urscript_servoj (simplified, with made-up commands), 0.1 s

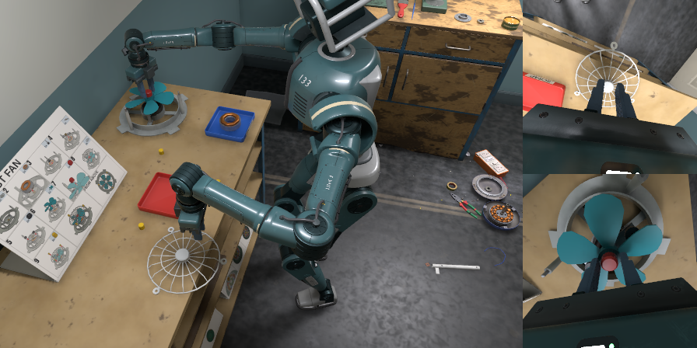R joints 81 23 -65 37 -112 95 46, 639 -299 108, 1 0 -100, -59 -81 -1, 35. L joints 85 71 -79 105 -90 96 -158, 429 366 149, 0 0 -100, 20 98 0, 20. Torso joints 416. Base. Camera 299 988 1065, -4 -66 -75, -100 8 -2
right: servoj([1.4128, 0.4067, -1.1308, 0.6384, -1.9590, 1.6654, 0.8056])
right: rq_move(174)
left: servoj([1.4794, 1.2351, -1.3780, 1.8276, -1.5700, 1.6824, -2.7531])
left: rq_move(209)
set_torso([0.416])
set_base([0.000, 0.000, 0.0000])

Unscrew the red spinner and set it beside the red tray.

right: servoj([1.4059, 0.4037, -1.1071, 0.6372, -1.9791, 1.6719, 1.2891])
set_base([0.000, 0.000, 0.0002])
